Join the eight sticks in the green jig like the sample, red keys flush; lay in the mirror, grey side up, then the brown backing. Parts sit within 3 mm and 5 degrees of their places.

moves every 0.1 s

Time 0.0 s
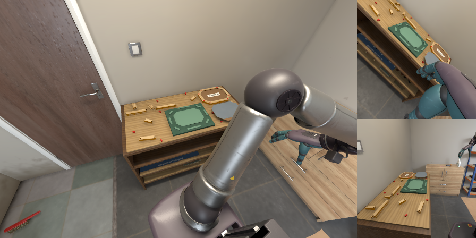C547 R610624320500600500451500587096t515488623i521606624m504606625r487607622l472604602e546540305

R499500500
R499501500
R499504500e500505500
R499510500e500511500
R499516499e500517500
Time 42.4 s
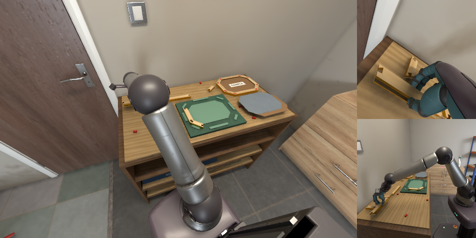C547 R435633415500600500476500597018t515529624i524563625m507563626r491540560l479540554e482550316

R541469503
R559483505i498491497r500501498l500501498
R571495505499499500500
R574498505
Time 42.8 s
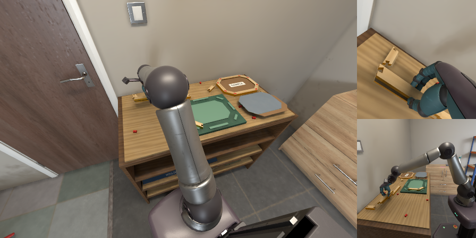C547 R455627417500600500475500597018t515529624i524563625m507563626r491541558l479541552e493544314

R574499505500498500500t501521493r499501499l500501499
R574499504
R575499505
R575499505500499500500r500501499
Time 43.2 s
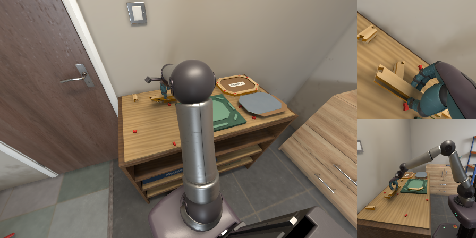C547 R481627419500600500473500596018t515529624i523563625m507563626r490541557l478542551e507540314

R574499505
R574499505500498500500
R574499505
R574499505
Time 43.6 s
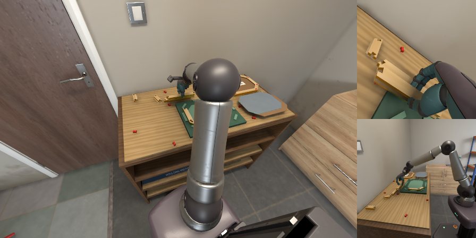C547 R507627421500600500472500596018t515529624i523563625m507563626r490542556l478542551e520540315

R574499504500499500500
R572499504
R565500504500499500500
R553502503500499500500
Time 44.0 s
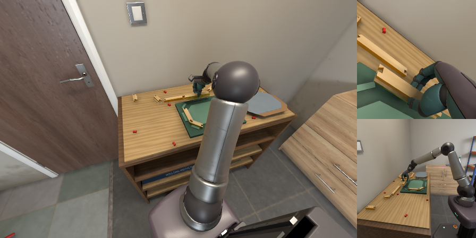C547 R531627423500600500471500596018t515529624i523563625m507563626r490542556l478542551e532542316

R535507502500499500500
R518512500
R506511499
hold
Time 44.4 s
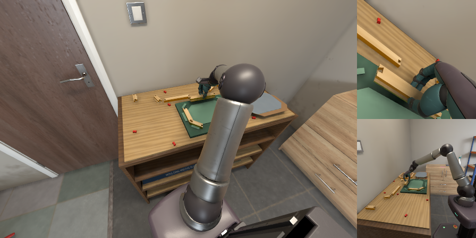C547 R538631424499600499470500595018t515529624i523563625m507563626r490542556l478542551e537544318

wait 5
R499499499
hold
hold
hold
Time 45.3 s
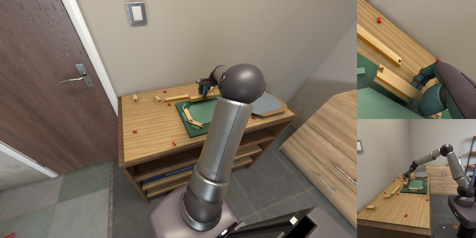C547 R538631424500600500470500595018t515529624i523563625m507563626r490542556l478542551e537544318

R499503496501499499500
R499508493502498499500
R499510493502498499500
R500510496
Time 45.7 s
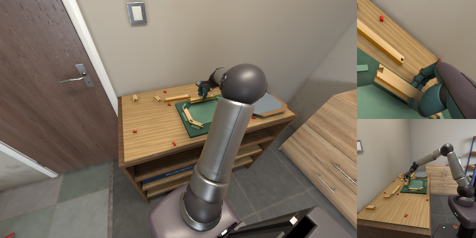C547 R538633422501600501468499595018t515529624i523563625m507563626r490542556l478542551e538544318

R499508499
R499506500
R500505500
R500504499
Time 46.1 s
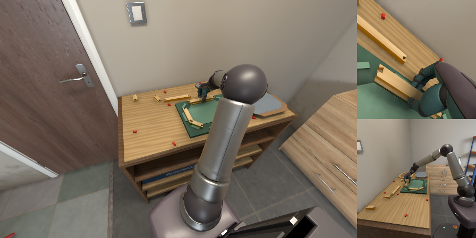C547 R538636422501600502468499595018t515529624i523563625m507563626r490542556l478542551e538545318

R500503499
Rt500521493r500501499
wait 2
Rt500511497i500496499m499494498
R500499499t501500500i500500501m500499500r500499500
R500498499t500498500i500502500m500502500
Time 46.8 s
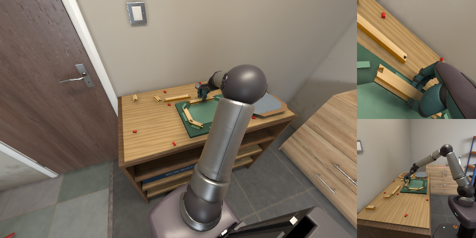C547 R538637423501600502468499595021t515528624i524564626m506564626r490542556l478542551e538545319

R500496499t500496500i500504500m500504500
R500486499t500494499i500508499m500509499r500499502l500499501
R497476499t500494500i500506500r500499503l500499504
R482474503500501500500t500497500m500504500r500499507l500499503
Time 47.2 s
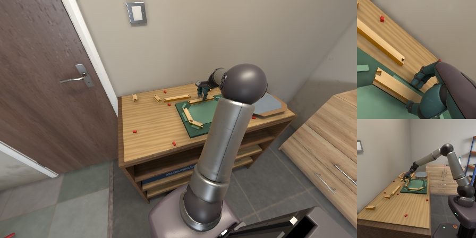C547 R537632423501600502468499595034t515522624i524571625m507572625r490541558l478541554e537544318

R463479507500502500500l501499505
R444488512499503500500t500501500
R435494514499503500500r500499503l501499504
R437499514500503500500r500500502
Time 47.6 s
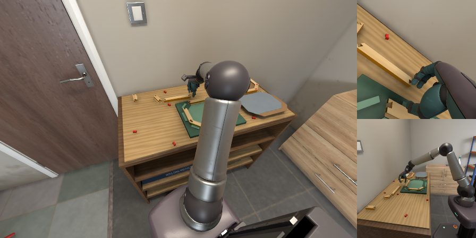C547 R518628427501600500471500596034t515522624i524571625m506572626r490540564l479539558e528543319

R447501511500503500500r500500502
R463505507l500500501
R478508504
R490507502
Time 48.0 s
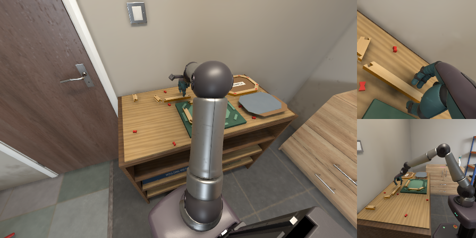C547 R505630430501600500474500596034t515522624i524571625m506572626r490540566l479539560e520544322

hold
hold
hold
R497502501
R493504503500500501500
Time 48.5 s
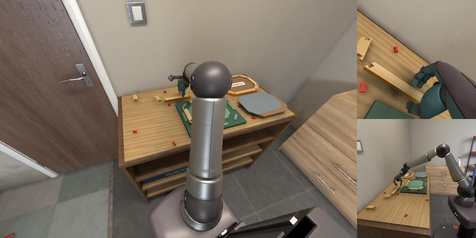C547 R505631430501600500473500596034t515522624i524571625m506572626r490540566l479539560e519545323

R488507505
R485509507500501501500
R483513507
R484516507
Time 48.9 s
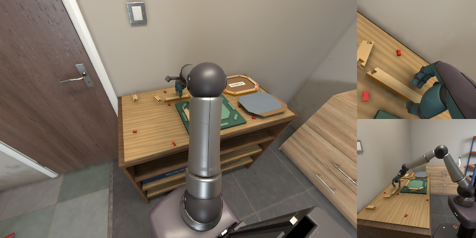C547 R500634433500600500474500597034t515522624i524571625m506572626r490540566l479539560e517547326

R489518504
R494517502
R498513500
R499509499
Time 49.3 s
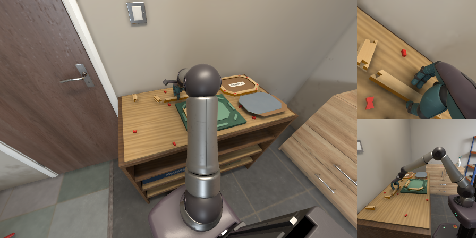C547 R497640434500600500474500597034t515522624i524571625m506572626r490540566l479539560e515550329

R500504499
hold
hold
hold
Rt500505500i500495500m500494500
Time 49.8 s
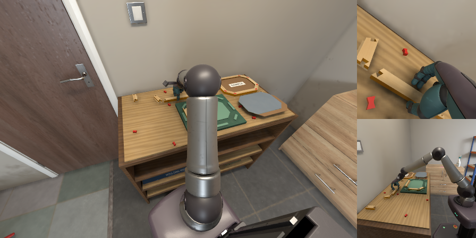C547 R497641434500600500474500597034t515522624i524571625m506572626r490540566l479539560e516550329

hold
Ri500495500m500494499
Rt500504500i500495500m500494499
Rt500504500i500495500m500497500
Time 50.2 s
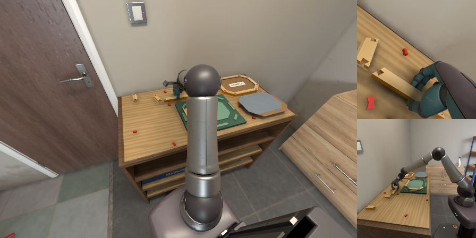C547 R497641434500600500474500597022t515527624i524565625m507564625r490540566l479539560e516550329

Rt500501500i500495500m500501500
Rt500503499i500499499m500498499
Rt501512497i499495498m499494498r500500498l500500498
Rt502520494i498492497m499491497r500500497
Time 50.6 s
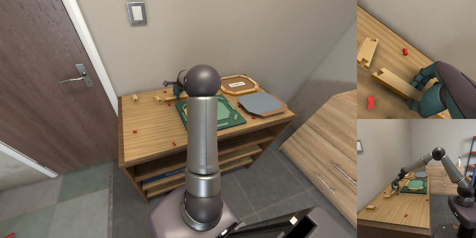C547 R497641434500600500474500597020t515528624i524563625m506563625r490540565l479539559e516550329

Rt502522493i498490497m499490496l501500497
R501493499i499489497r500500497
R501482499m500490496r500500497l501501497
R504469496
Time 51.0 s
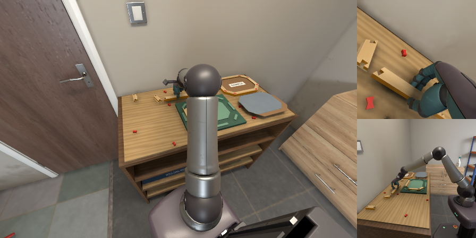C547 R497638434500600500474500597018t515529624i524563625m506563625r490540561l479540555e516549328

R510459489r500500497l500500498
R522463476l500500498
R536476461500499500500r500501497l500500498
R547490450
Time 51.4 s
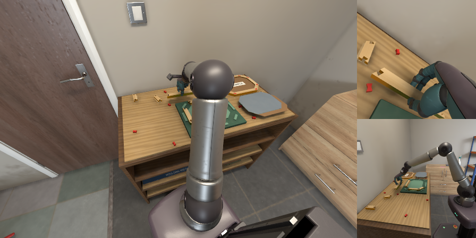C547 R506627425500600500474499597018t515529624i524563625m506563625r491541558l479540553e519542319

R552498445500498500500r499501498l500501498
R552499444
R552500443499498500500
R552499443r500502499l500501499
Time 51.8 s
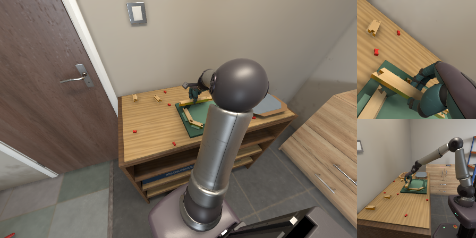C547 R524627405500600501472499596018t515529624i524563625m506563625r490541556l479541551e527535303

R552500443
R552500444499499500500
R552500444500498500500
R549500448
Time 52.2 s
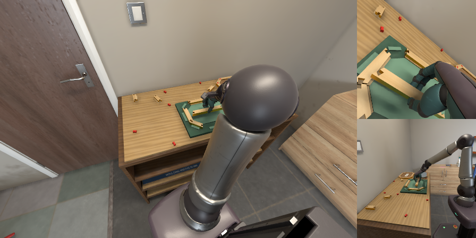C547 R542627386499600500471499596018t515529624i524563625m506563625r490543556l478542551e529532290

R543500454
R531504466499499500500
R519511479
R509513490
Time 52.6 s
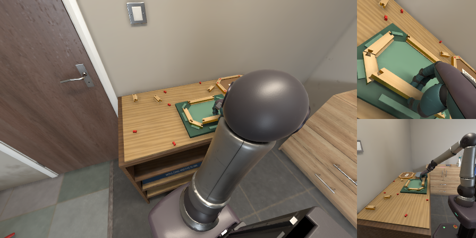C547 R553629375499600500470500595018t515529624i524563625m506563625r490543556l478542551e528531284

R503509497
R501504499
hold
hold
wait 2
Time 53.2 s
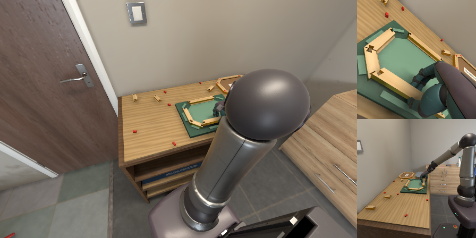C547 R553631374499600500470500595018t515529624i524563625m506563625r490543556l478542551e529531285

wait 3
R502500497502500500500
R503501495
R503504495502500501500
R501508497
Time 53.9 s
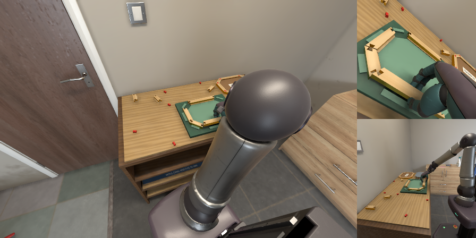C547 R554632373499600502470498595018t515529624i524563625m506563625r490543556l478542551e529531285

R499509500
R498507503
R498505503
R499504502
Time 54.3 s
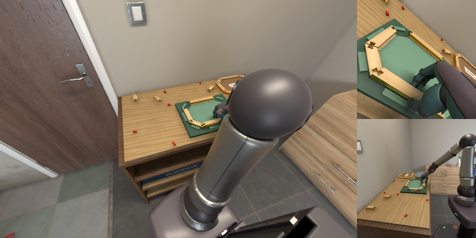C547 R554634374499600502469498595018t515529624i524563625m506563625r490543556l478542551e531531286

R499504500
R500504498
R500505498
R501505499
